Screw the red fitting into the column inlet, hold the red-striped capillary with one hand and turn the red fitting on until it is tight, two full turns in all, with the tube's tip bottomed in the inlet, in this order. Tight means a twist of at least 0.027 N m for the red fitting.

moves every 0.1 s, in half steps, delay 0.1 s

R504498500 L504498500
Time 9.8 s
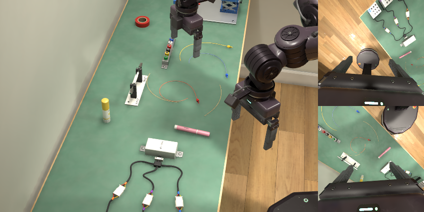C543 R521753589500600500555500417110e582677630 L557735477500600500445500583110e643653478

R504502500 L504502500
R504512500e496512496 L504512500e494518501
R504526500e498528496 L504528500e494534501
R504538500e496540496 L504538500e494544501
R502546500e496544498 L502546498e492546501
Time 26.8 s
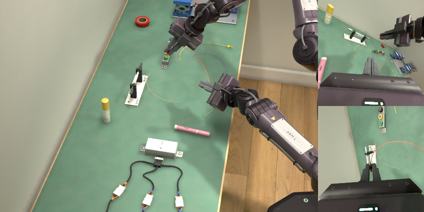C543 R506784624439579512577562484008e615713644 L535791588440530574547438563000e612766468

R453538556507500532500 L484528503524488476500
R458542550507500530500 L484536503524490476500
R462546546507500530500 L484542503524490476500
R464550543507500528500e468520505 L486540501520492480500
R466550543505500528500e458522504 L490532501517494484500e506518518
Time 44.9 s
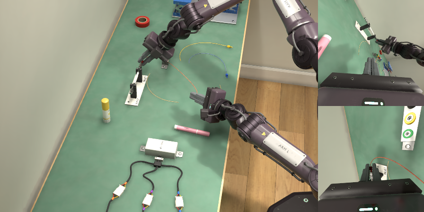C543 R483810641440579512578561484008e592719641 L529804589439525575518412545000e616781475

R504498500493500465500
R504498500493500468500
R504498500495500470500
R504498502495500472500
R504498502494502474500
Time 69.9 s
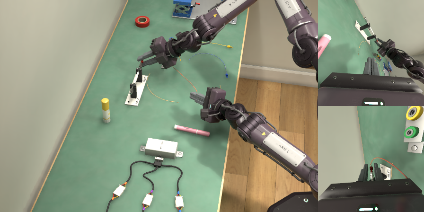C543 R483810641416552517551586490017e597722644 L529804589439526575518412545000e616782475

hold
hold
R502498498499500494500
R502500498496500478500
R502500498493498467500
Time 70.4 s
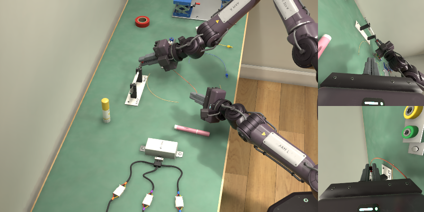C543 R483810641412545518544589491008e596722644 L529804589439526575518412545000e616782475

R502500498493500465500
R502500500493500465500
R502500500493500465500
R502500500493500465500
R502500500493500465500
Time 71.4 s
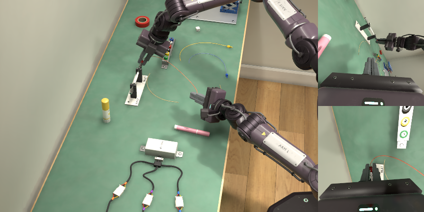C543 R484810641461592508590540482008e584727640 L529804589439526575518412545000e616782475

R504498502496502480500
R504498502496502480500
R504500502496500478500
R504500500496500478510e442482431
R504500500499500486509
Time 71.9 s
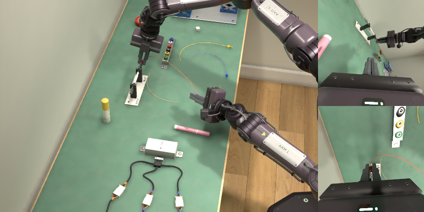C543 R484811641482598503596518480008e571727630 L529804589439526575518412545000e616782475

R502500500
hold
hold
R504498500
hold
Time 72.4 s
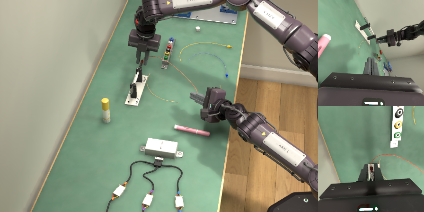C543 R484811641489599502597511480017e566726624 L529804589439526575518412545000e616781475

R506496499501500508500
R504496502504500518500
R504496502504500524500
R502496500504500526500e545520550
R502496496506500524500e543506536
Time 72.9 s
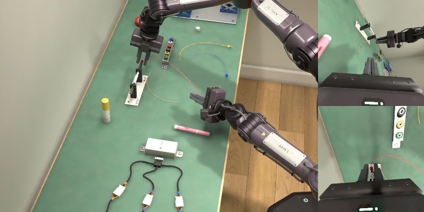C543 R484811641478597504595523480017e574728633 L529804589439526575518412545000e616781475

R502494496506500524500e538490525
R502494498507500528500
R502496500507500533500 L504498500
R502496500505500536500
R502496502505500536500
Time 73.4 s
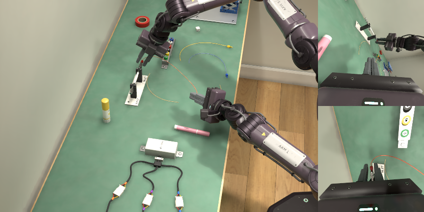C543 R483810641454588510586547482017e587725641 L529804589439526575518412545000e616782475

R500498500507500537500
R500496500507500537500
R500496500507500537500
R502494500507498537500
R502496500507498535500
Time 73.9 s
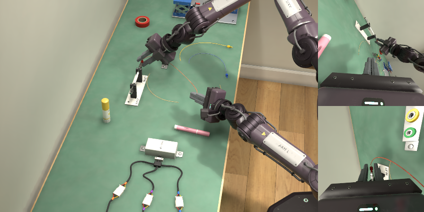C543 R483810641427566515565575486017e597721644 L529804589439526575518412545000e616782475

R500494500507500537483
R502496498507500530500
R502496498503500516500
hold
R502498500500500498500
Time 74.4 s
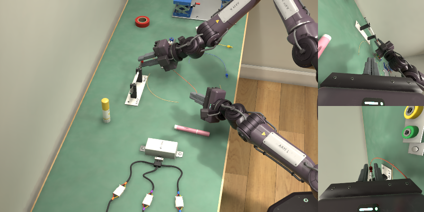C543 R483810641412543518542590491017e596723645 L529804589439526575518412545000e616782475

R502498500497500486500
R504500500494500474500
R504500500493500467500
R504500500493500465500
R504500500493500465500
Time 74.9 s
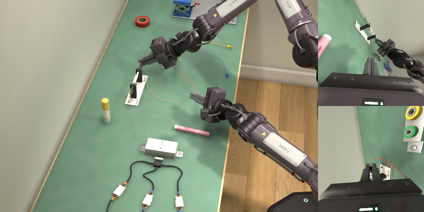C543 R483810641420558516557581488008e597722644 L529804589439526575518412545000e616782475

R504500500493500465500
R504500500493500465500
R504498500493500465500
R504498500495500466500e450522484
R502498500495500466500
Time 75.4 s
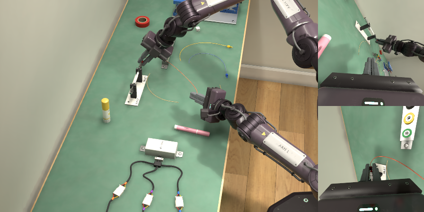C543 R483810641446583510582555483008e591724643 L529804589439526575518412545000e616782475

R504498500493500470500
R504498500494500476500
R504498502496500480500
R504498502496500480500
R504498504496500478500
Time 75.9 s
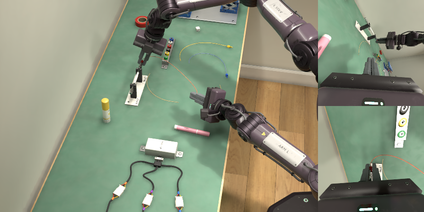C543 R484811641471595505594530481008e579730637 L529804589439526575518412545000e616782475

R504498502496500478500e444474435
R504498502498500480500
R504498500 L504498500
R502498500502500498500
hold
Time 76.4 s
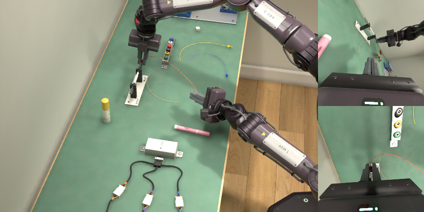C543 R484811641489599502597511480008e567726625 L529804589439526575518412545000e616782475

R502498502
R502498502500500500510
R502498502502500500509
hold
R502498500500500502500
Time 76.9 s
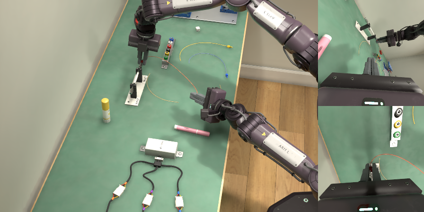C543 R484811641489599502597511480008e566726624 L529804589439526575518412545000e616782475

hold
hold
R506496499502500502500
R506496501503500510500
R504496502504500520500
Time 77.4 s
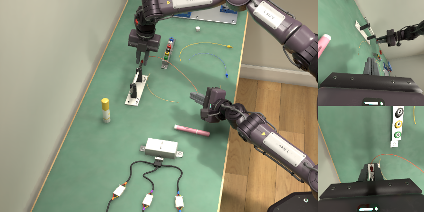C543 R484811641488599502597512480017e567726624 L529804589439526575518412545000e616782475

R504496502504500526500e547516556
R502496500506500526500e548510546
R502496496506500526500e543500534
R502496496504500526500e540488524
R502496498507498530500
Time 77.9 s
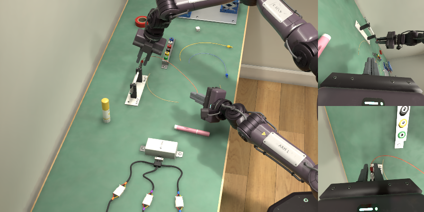C543 R484811641467594507592533481017e580728638 L529804589439526575518412545000e616782475

R502496502507500533500
R502496500507500535500
R500496500507500537500
R500496500507500537500
R502496500507500537500
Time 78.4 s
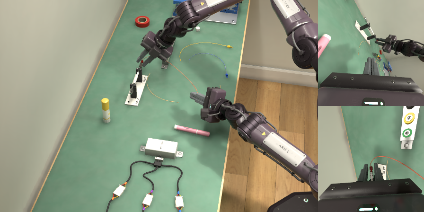C543 R483810641440579512577561484017e593722643 L529804589439526575518412545000e616782475

R502494500507500537500
R500494498507498535500
R500494498507498535500
R502496500505500536500
R502498500504500522500
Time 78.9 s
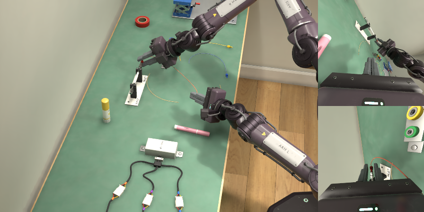C543 R483810641417553517552585490017e597721644 L529804589439526575518412545000e616782475

R502498500
R502496500500500502500
R502496500500500502493
hold
R504498500500500500493
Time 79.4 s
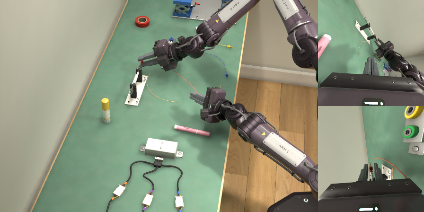C543 R483810641412544518543590491017e596723644 L529804589439526575518412545000e616782475

hold
R502498498500500500496
hold
hold
hold
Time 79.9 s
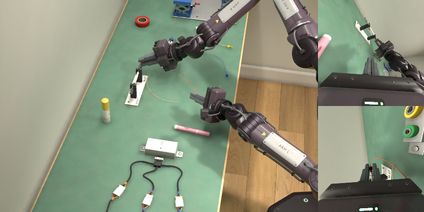C543 R483810641412544518543590491010e596723644 L529804589439526575518412545000e616782475

hold
R504498500500500500497
R504498500500500498500
R504498500497500484500
R504500500493500470500
R504500500493500465500
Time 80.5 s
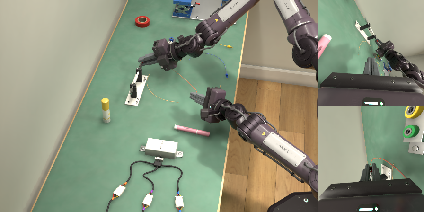C543 R483810641414549517548587490008e597722644 L529804589439526575518412545000e616782475

R504500500493500465500
R504500500493500465500
R504500500493500465500
R504498500493500465500
R504498500493500467500
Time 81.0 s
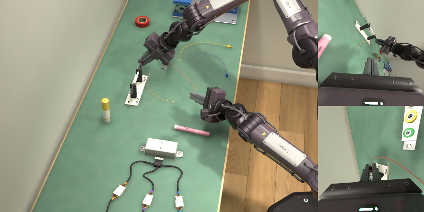C543 R483810641437576513575565485008e594722643 L529804589439526575518412545000e616782475

R504498500493500467500
R504498500495500466500e442530479
R504498500495500470500
R504498500496500476500
R504498502496500480500
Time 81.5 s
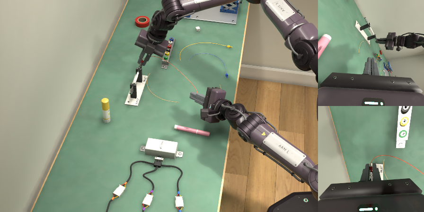C543 R484811641465593507592536481008e582728639 L529804589439526575518412545000e616782475

R504498502496500480500
R504498502496502478500
R504498502496500478509e442480431
R504498500497500486500
R504498500499500494500
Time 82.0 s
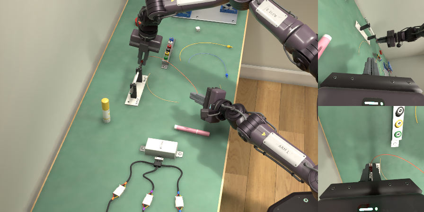C543 R484811641486599502597514480008e569726627 L529804589439526575518412545000e616782475

hold
R502496502
R504496502503500508500
R504496502506500518500
R504496500506500524500
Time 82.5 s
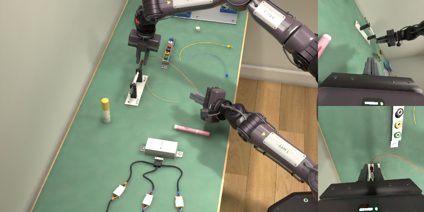C543 R484811641487599502597513480017e568726626 L529804589439526575518412545000e616782475

R502496500504500524500e545518548
R502496498504500524500e542508538
R502496496506500524500e539494527
R502496498506498526500
R502496500507500532500
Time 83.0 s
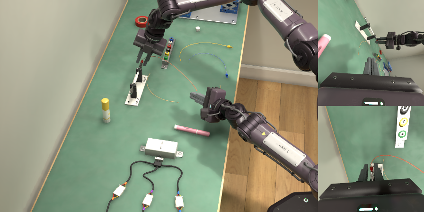C543 R483811641466594507592535481017e581728638 L529804589439526575518412545000e616782475

R502494500507500535500
R502496500507500535500
R500496500507500537500
R500496500507500537500
R502496500507500537500
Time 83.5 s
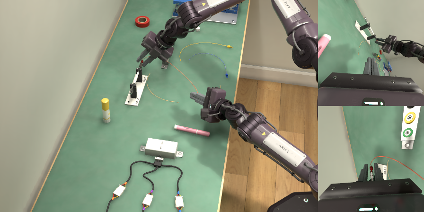C543 R483810641438577513576564485017e594723643 L529804589439526575518412545000e616782475

R502496500507500537500
R500496500507498537500
R500494500507498537500
R502494498505500530500
hold
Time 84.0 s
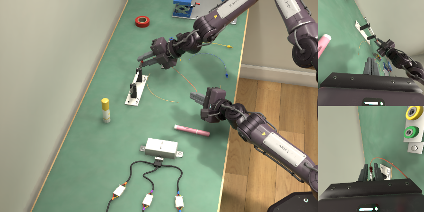C543 R483810641415550517549587490017e597722644 L529804589439526575518412545000e616782475

R502496500500500504500
R502498500
R502498500500500500493
hold
R502498500500500502493
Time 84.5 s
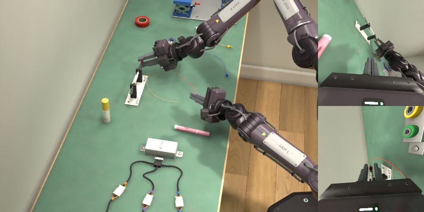C543 R483810641412545518544589491017e597723645 L529804589439526575518412545000e616782475

R504498500500500502495
R504498500500500500496
hold
R502498498499500492500
R502498498496500478497
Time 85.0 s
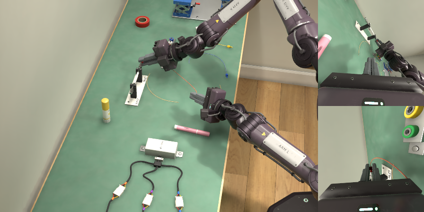C543 R483810641412544518543590491008e596723645 L529804589439526575518412545000e616782475

R504500498493498468500
R504500498493500465500
R504500500493500465500
R504500500493500465500e475504492
R504500500493500465500
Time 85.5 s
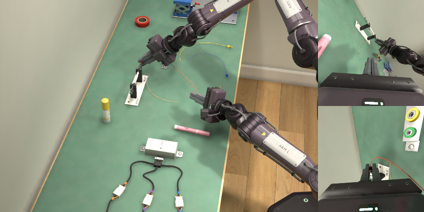C543 R483810641428568514567573486008e597722644 L529804589439526575518412545000e616782475

R504498498493500465500
R504498498493500465500
R504498500493500467500
R504498500493500468500
R504498500496500474500
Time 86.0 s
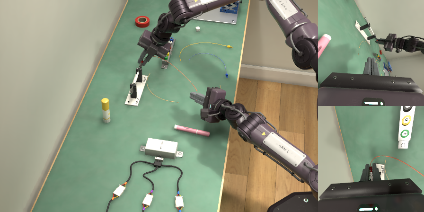C543 R484811641456589509588545482008e587726641 L529804589439526575518412545000e616782475

R504498500496500478500
R504498502496500480500
R504498502496500480500
R504498502496500480500e446474439
R504498500496500480500
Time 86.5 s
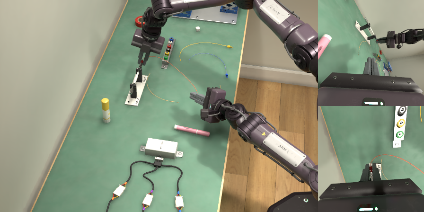C543 R484811641478598504595522480008e574729633 L529804589439526575518412545000e616782475

R504498500499500486500
hold
hold
R502498500500500500509
hold
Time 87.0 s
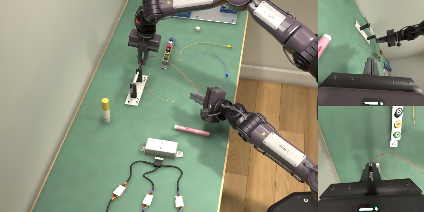C543 R484811641489599502597512480008e567726624 L529804589439526575518412545000e616782475

hold
hold
hold
hold
R506496499502500502500
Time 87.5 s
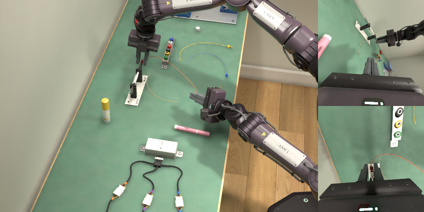C543 R484811641489599502597511480017e566726624 L529804589439526575518412545000e616782475

R506496501503500510500
R504496502504500520500
R504496502504500524500
R504496500504500524500e546510546
R502496498506500524500e543496532
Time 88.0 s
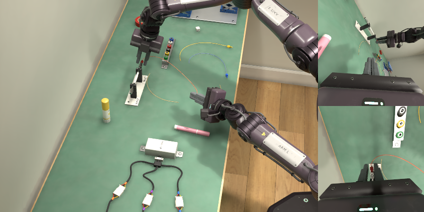C543 R484811641477597504595523480017e574728633 L529804589439526575518412545000e616782475

R502494496506500526500e540486524
R502496498507500530500
R502496500507500533500
R502498500507500535500
R502496500507500537500
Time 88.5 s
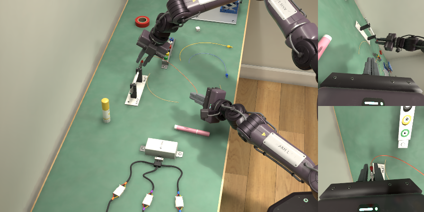C543 R483811641453587510586548482017e588724641 L529804589439526575518412545000e616782475

R500496500507498537500
R500496500507498535500
R500496500507500535500
R502494500507500537500
R502494500507500537500
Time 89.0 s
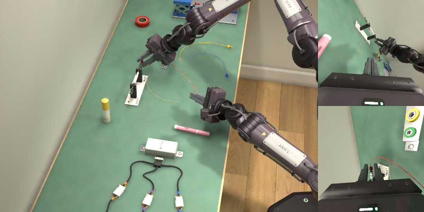C543 R483810641426566515564575487017e596721644 L529804589439526575518412545000e616782475

R502494500505500536500
R502496498504500526500
hold
hold
R502498500500500500493
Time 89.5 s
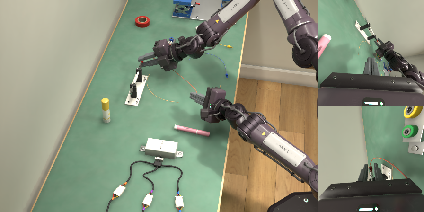C543 R483810641412544518543590491017e596723644 L529804589439526575518412545000e616782475

hold
R502498500500500500493
hold
hold
R502496500500500500496
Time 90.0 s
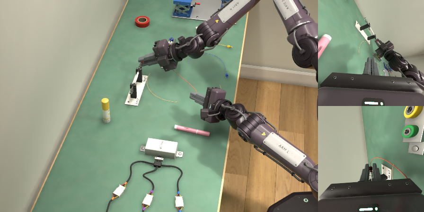C543 R483810641412544518543590491010e596723644 L529804589439526575518412545000e616782475

hold
hold
hold
R502498498497498488497
R504500498494498474500
R504500498493500467500
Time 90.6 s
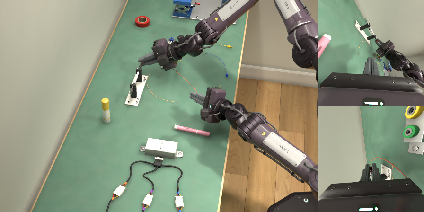C543 R483810641415550517549586490008e596722644 L529804589439526575518412545000e616782475

R504500500493500463500
R504500500493500463500
R504498500493500465500
R504498500493500465500
R504498498493500467500
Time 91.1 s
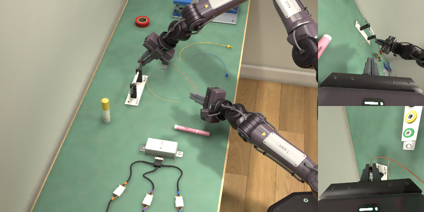C543 R483811641438578512576563484008e594722643 L529804589439526575518412545000e616782475

R504498498493500467500
R504498500493500467500e444528481
R504498500495500468500
R504496500496500474500
R504496500496500478500
